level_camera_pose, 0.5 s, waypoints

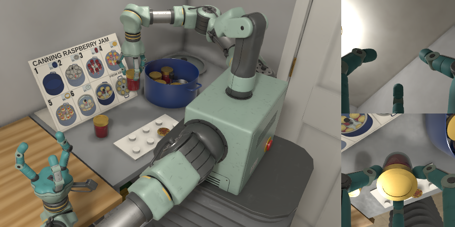R -110 729 1282, 1 100 0, 98 -1 -21, 52, tips 0 -34 146, 28 16 146, -30 18 146. L -240 532 588, 0 -100 0, 43 0 90, 72, tips 0 43 147, 38 -22 147, -39 -22 147. Base. Camera 926, 3 58 81, 100 -6 0
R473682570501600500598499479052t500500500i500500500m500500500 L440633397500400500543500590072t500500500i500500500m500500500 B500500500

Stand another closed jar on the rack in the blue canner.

R516673598504600499597496477037t500518494i478487490m522487491 Lt500499500m501500500
